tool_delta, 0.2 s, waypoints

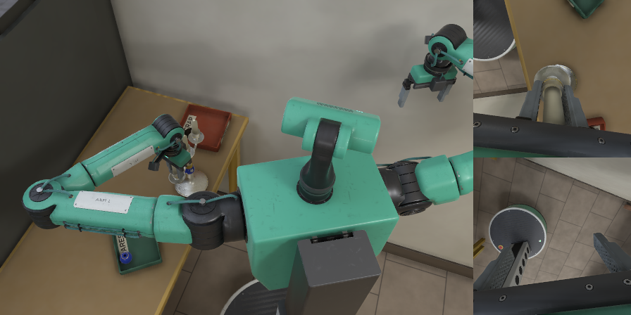R 521 976 919, 0 100 0, 98 0 17, 110. L -206 1212 835, 0 100 0, -78 -1 62, 28. Base. Camera 2207, -1 81 59, 100 1 0

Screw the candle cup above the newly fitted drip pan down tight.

R500500500500500500500 L501501500501500470515 B500500500
